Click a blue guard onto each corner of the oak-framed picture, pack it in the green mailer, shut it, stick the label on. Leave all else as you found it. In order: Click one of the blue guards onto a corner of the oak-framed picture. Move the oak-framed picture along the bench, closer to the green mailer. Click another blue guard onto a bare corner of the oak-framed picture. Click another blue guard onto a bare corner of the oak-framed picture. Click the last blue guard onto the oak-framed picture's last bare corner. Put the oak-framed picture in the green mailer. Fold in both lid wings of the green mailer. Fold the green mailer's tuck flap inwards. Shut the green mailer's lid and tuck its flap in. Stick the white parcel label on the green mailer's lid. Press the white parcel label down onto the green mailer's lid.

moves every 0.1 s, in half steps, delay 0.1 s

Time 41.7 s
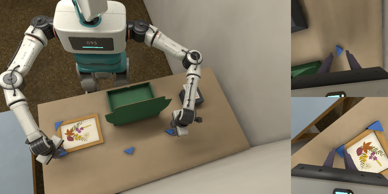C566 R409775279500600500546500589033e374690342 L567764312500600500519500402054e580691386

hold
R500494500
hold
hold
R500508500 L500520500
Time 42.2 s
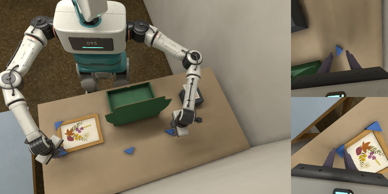C566 R409774279500600500545500589033e374689343 L567764312500600500519500402054e580691386

R500514500 L498538500
R500512500 L498544498
L498542498
L498536500
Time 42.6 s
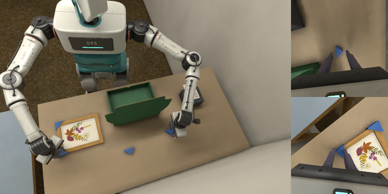C566 R409775279500600500546500589033e374689343 L567770312500600500519500402054e579693385

L498528500
L500516500
hold
hold
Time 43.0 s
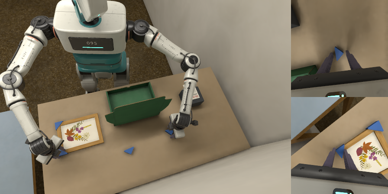C566 R409775279500600500545500589033e374689343 L567776312500600500519500402054e579695385

hold
R500512500
R500522500
R500532500 L500500498
R500540502
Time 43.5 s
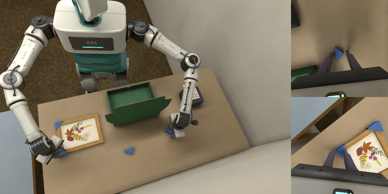C566 R409776279500600500546500589033e374690342 L567776312500600500519500402054e579695385

hold
R500538502
R500524500
R500508500
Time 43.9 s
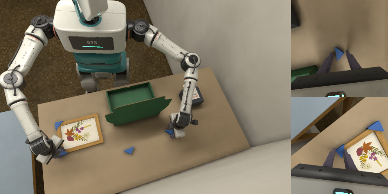C566 R409776279500600500546500589033e375690342 L567776312500600500519500402054e579695385

R500496500
R500486500
hold
R502490502
